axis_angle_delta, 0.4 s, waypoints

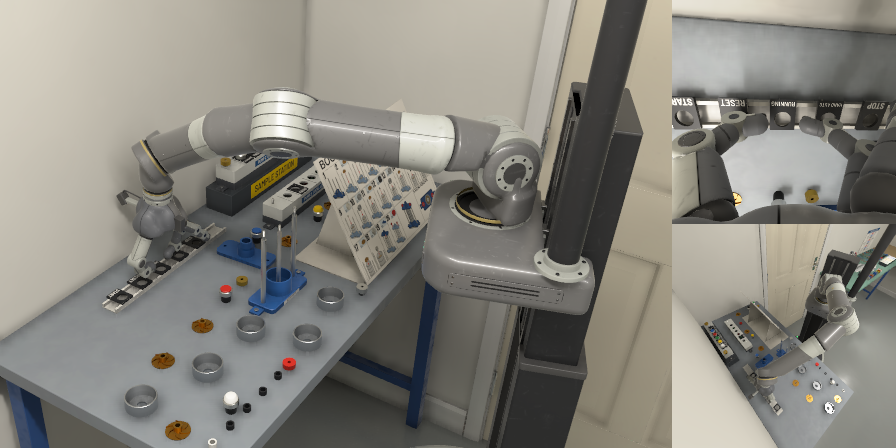R 735 -61 887, 8 -8 -99, -32 -95 5, 35, tips 0 -31 158, 30 125 157, 0 28 160, -30 124 157. Base. Camera 140 1292 1903, 13 -84 -53, -98 -19 6

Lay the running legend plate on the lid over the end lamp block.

position: 0.0 -0.1 -1.1; rotation: 0.54 -0.84 -0.09 0.4; thumb: 0.0 0.0 0.0; index: 0.0 0.0 0.0; middle: 0.0 0.0 0.0; ring: 0.0 0.0 0.0
base: 0.0 0.0 0.0
